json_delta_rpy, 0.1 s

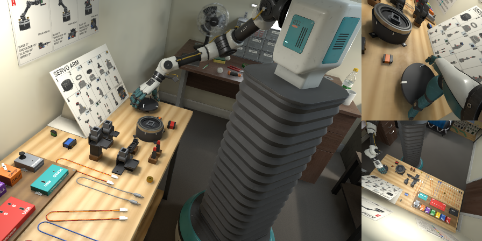R 346 -504 26, 3 1 -100, 96 27 3, 96, tips 15 -30 112, 21 124 111, 4 126 111, -13 126 109, -30 121 88. Base. Camera 897 582 758, -49 -68 -55, -86 48 17

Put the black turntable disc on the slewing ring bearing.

{"arm": {"position": {"x": -0.2, "y": 0.0, "z": -0.8}, "thumb": {"thumb_x": 0.0, "thumb_y": -3.7, "thumb_z": -1.4}, "index": {"index_x": -0.5, "index_y": 2.3, "index_z": -0.4}, "middle": {"middle_x": 0.0, "middle_y": 1.3, "middle_z": 0.4}, "ring": {"ring_x": 0.0, "ring_y": -1.9, "ring_z": 2.0}, "little": {"little_x": 0.2, "little_y": -2.1, "little_z": 1.9}}}
